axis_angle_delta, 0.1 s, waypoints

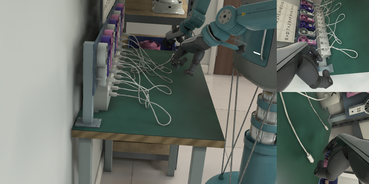R 220 -565 40, -26 -41 -87, 85 -52 -1, 11, tips 17 28 106, 18 66 108, 6 43 74. L 498 191 201, 48 12 -87, -22 97 1, 18, tips 17 -24 106, 17 -70 108, 7 -44 75. Base. Camera 940 1234 605, -27 -88 -39, -96 27 6

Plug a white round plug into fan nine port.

right position: 0.0 0.0 -1.5; rotation: 0.18 0.65 0.74 0.1; gripper: 1.1; thumb: 0.0 0.0 -0.1; index: 0.0 0.0 0.0; middle: 0.0 0.1 -0.1
left position: 0.0 0.0 0.1; rotation: -0.16 0.74 -0.65 0.5; gripper: 1.8; thumb: 0.0 0.0 0.0; index: 0.0 0.0 0.0; middle: 0.0 0.0 0.0
base: 0.0 0.0 0.0
